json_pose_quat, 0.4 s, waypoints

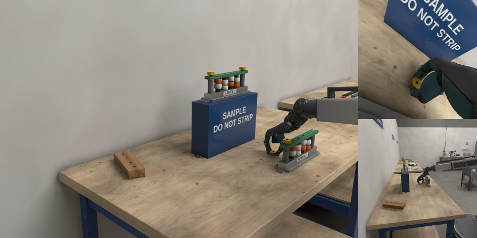R 781 -154 17, 0 0 -100, 100 9 0, 21, tips 16 31 121, 24 66 123, 6 68 123, -8 30 72, -17 31 63. Base. Camera -78 921 526, 79 -55 -27, -58 -82 0
{"arm": {"position": [0.781, -0.154, 0.017], "rotation": [0.001, 0.673, 0.740, 0.000], "gripper": 0.021, "thumb": [0.016, 0.031, 0.121], "index": [0.024, 0.066, 0.123], "middle": [0.006, 0.068, 0.123], "ring": [-0.008, 0.030, 0.072], "little": [-0.017, 0.031, 0.063]}, "base": [0.000, 0.000, 0.000]}

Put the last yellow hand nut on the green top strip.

{"arm": {"position": [0.781, -0.154, 0.022], "gripper": 0.006, "thumb": [0.016, 0.043, 0.117], "index": [0.023, 0.060, 0.121], "middle": [0.006, 0.060, 0.120], "ring": [-0.008, 0.028, 0.066], "little": [-0.016, 0.030, 0.059]}}
